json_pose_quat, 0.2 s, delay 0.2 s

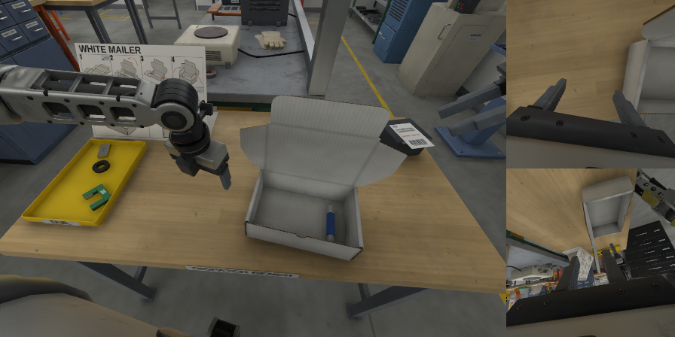R 488 -224 1090, -2 71 -71, -100 -3 0, 41. L 383 202 918, 15 -3 -99, -16 -99 0, 84. Base. Head 16 49. Camera 115 21 1298, 64 18 -75, 27 -96 0
{"right": {"position": [0.488, -0.224, 1.090], "rotation": [0.266, -0.663, 0.643, 0.275], "gripper": 0.041}, "left": {"position": [0.383, 0.202, 0.918], "rotation": [0.007, 0.994, -0.081, 0.074], "gripper": 0.084}, "base": [0.000, 0.000, 0.000], "head": [0.271, 0.850]}

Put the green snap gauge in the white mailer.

{"right": {"position": [0.487, -0.224, 1.090]}, "left": {"position": [0.355, 0.320, 0.898], "rotation": [0.011, 0.988, -0.134, 0.078]}}
